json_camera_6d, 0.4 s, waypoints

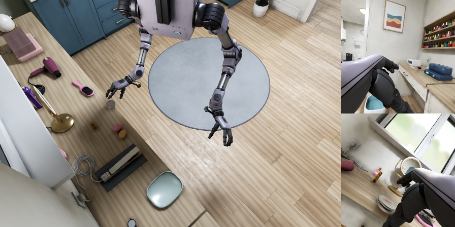R -389 -115 1618, -51 78 36, -57 1 -82, 96, tips 15 -11 123, 26 101 126, 5 105 125, -11 40 66, -27 37 60. L 266 152 1317, -29 95 9, -64 -26 72, 96, tips 15 12 123, 26 -105 124, 5 -106 125, -16 -106 122, -40 -102 103. Base. Camera 1335, -6 -53 -84
{"right": {"position": [-0.389, -0.115, 1.618], "rotation": [0.647, 0.623, -0.440, -0.569, 0.011, -0.822], "gripper": 0.096, "thumb": [0.015, -0.011, 0.123], "index": [0.026, 0.101, 0.126], "middle": [0.005, 0.105, 0.125], "ring": [-0.011, 0.040, 0.066], "little": [-0.027, 0.037, 0.060]}, "left": {"position": [0.266, 0.152, 1.317], "rotation": [-0.709, -0.152, -0.689, -0.644, -0.261, 0.719], "gripper": 0.096, "thumb": [0.015, 0.012, 0.123], "index": [0.026, -0.105, 0.124], "middle": [0.005, -0.106, 0.125], "ring": [-0.016, -0.106, 0.122], "little": [-0.040, -0.102, 0.103]}, "base": [0.000, 0.000, 0.000]}

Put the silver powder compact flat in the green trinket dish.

{"right": {"position": [-0.389, -0.110, 1.624], "rotation": [0.648, 0.625, -0.435, -0.560, 0.004, -0.828], "gripper": 0.094, "thumb": [0.015, -0.005, 0.124], "index": [0.026, 0.102, 0.125], "middle": [0.005, 0.104, 0.125], "ring": [-0.011, 0.040, 0.066], "little": [-0.027, 0.037, 0.060]}, "left": {"position": [0.266, 0.152, 1.316], "rotation": [-0.708, -0.152, -0.689, -0.644, -0.262, 0.719], "gripper": 0.096, "thumb": [0.015, 0.012, 0.123], "index": [0.026, -0.105, 0.124], "middle": [0.005, -0.106, 0.125], "ring": [-0.016, -0.106, 0.122], "little": [-0.040, -0.102, 0.103]}, "base": [0.000, 0.000, 0.000]}
